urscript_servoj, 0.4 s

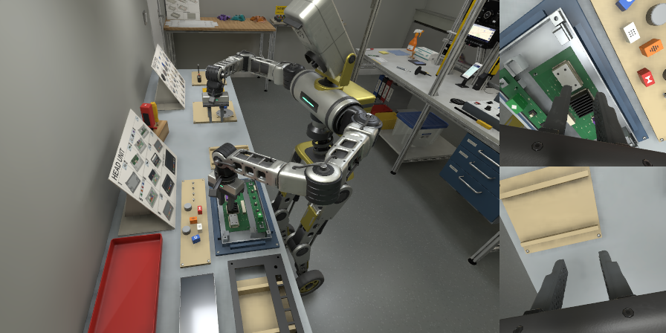R joints 81 68 -76 118 -90 97 -30, 380 -290 1033, 0 0 -100, 98 -19 0, 40. L joints 89 36 -99 93 89 -81 -88, 472 151 962, -1 0 -100, 57 -82 0, 28. Torso joints 468. Base. Camera 653 736 1645, -31 -70 -64, -93 37 5
servoj([1.4138, 1.1911, -1.3177, 2.0516, -1.5712, 1.6960, -0.5226]) # right
rq_move(163) # right
servoj([1.5600, 0.6238, -1.7212, 1.6216, 1.5601, -1.4167, -1.5333]) # left
rq_move(190) # left
set_torso([0.468])
set_base([0.000, 0.000, 0.0000])

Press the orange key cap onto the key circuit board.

servoj([1.5429, 0.5152, -1.7017, 1.4309, 1.5647, -1.4257, -1.9116]) # left
